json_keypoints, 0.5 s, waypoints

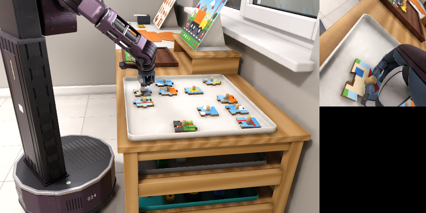R 143 -483 754, 0 0 -100, 66 75 0, 3, tips 14 27 91, 15 49 92, 5 37 63, -8 34 56, -18 33 50. Base. Camera -492 -1239 1161, 63 65 -43, 73 -69 2
{"arm": {"points": [143.1, -482.5, 873.6, 135.9, -491.6, 753.6, 151.1, -474.3, 753.6], "thumb": [14.2, 27.0, 91.0], "index": [15.1, 48.7, 92.4], "middle": [5.4, 36.5, 62.5], "ring": [-8.4, 34.0, 55.7], "little": [-18.3, 32.9, 49.7]}, "base": [0.0, 0.0, 0.000]}

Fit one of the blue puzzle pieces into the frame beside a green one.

{"arm": {"points": [145.1, -480.6, 892.6, 138.4, -489.0, 772.7, 152.1, -473.2, 772.6], "thumb": [14.6, 30.7, 88.7], "index": [15.7, 45.1, 89.7], "middle": [5.5, 36.6, 57.7], "ring": [-8.4, 34.0, 52.7], "little": [-17.3, 32.9, 47.7]}, "base": [0.1, 0.2, 0.000]}
